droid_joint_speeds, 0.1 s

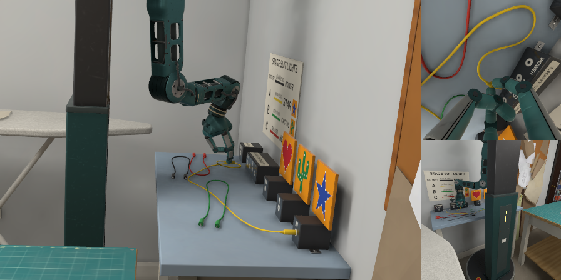R joints -37 -2 97 15 -107 55, 325 170 52, 35 -9 -93, 91 -23 36, 18, tips 0 29 104, 10 6 150, -10 6 150. Torso joints 812. Base. Camera -55 -1554 491, 18 96 -21, 98 -17 7

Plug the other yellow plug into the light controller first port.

[-0.11, 0.24, -0.35, -0.07, 0.03, -0.44, 0.98, 0.000, 0.000, 0.000, 0.000, 0.000, 0.000, 0.000, 0.000, 0.000, 0.000, 0.000, 0.000, 0.00]
